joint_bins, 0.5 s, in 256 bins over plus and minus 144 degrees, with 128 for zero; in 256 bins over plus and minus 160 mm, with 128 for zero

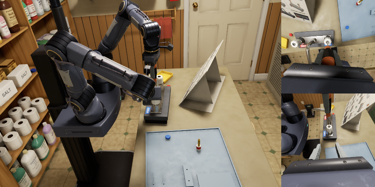R joints 22 10 1 98 23 83 63, 390 -250 284, -1 71 -71, 100 1 0, 48. L joints -20 40 40 81 -35 86 -128, 400 -61 291, 0 0 -100, -22 -98 0, 29. Torso joints 575. Base. Camera 488 -1055 867, -13 81 -57, 99 10 -10

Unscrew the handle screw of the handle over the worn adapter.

128 128 128 128 128 128 128 112 121 125 116 128 135 125 179 0 128 128 128 128
